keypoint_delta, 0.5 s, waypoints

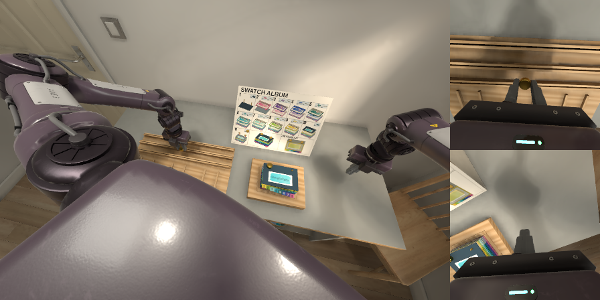R 495 591 267, 0 100 0, 85 0 -53, 0. L -215 675 430, -1 100 0, 97 1 -25, 25. Base. Head 39 58. Camera 752, 0 85 53, 100 0 0

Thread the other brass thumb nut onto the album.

R501500500 L617472473477499505525500496 B500500500
